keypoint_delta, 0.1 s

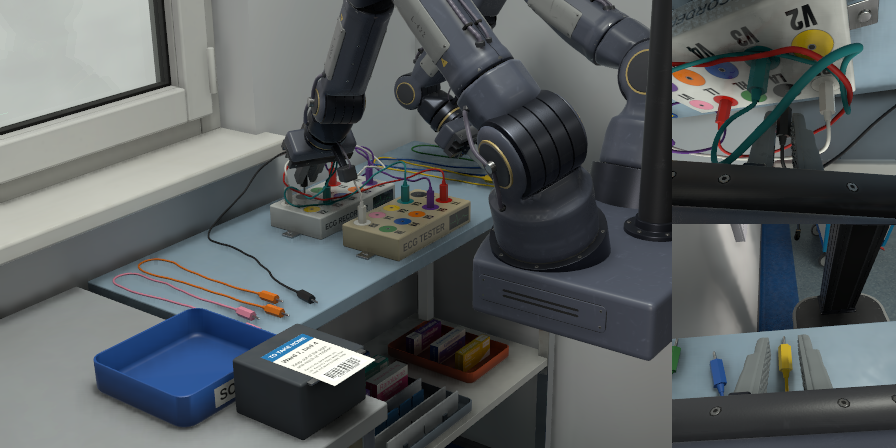R 278 663 1942, 64 55 -53, -63 0 -78, 25. L -73 624 1827, -27 74 62, -92 0 -40, 13. Base. Camera 707, -1 36 93, 100 3 0

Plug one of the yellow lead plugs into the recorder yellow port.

R501507500499501501499501501 L499502500512500505489500495 B500500500
